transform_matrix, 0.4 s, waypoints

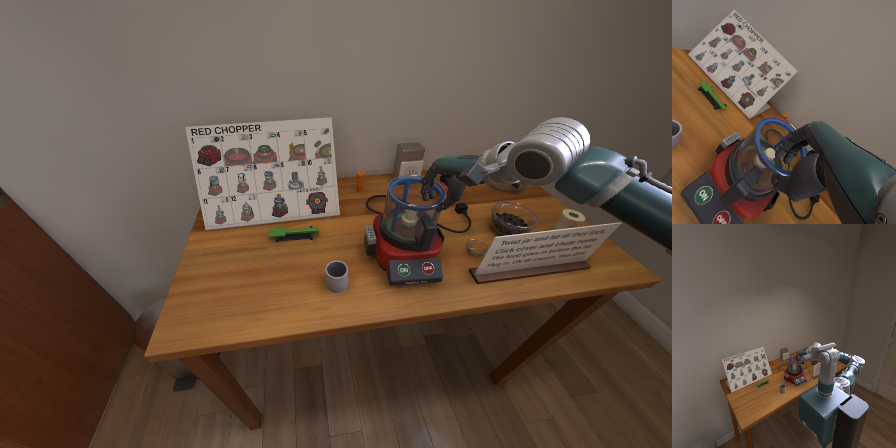R 550 -292 218, 18 6 -98, 94 28 19, 20, tips 15 30 124, 24 64 126, 6 64 125, -10 40 66, -22 39 59. Base. Camera 136 -18 555, 74 -11 -67, -15 -99 0
matrix: -0.291 0.939 0.184 0.550 0.957 0.285 0.063 -0.292 0.007 0.195 -0.981 0.218; gripper: 0.020; thumb: 0.015 0.030 0.124; index: 0.024 0.064 0.126; middle: 0.006 0.064 0.125; ring: -0.010 0.040 0.066; little: -0.022 0.039 0.059
base: 0.000 0.000 0.000

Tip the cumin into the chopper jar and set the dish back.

matrix: -0.292 0.938 0.186 0.549 0.956 0.285 0.063 -0.292 0.006 0.196 -0.981 0.253; thumb: 0.015 0.029 0.125; index: 0.024 0.065 0.126; little: -0.021 0.039 0.059
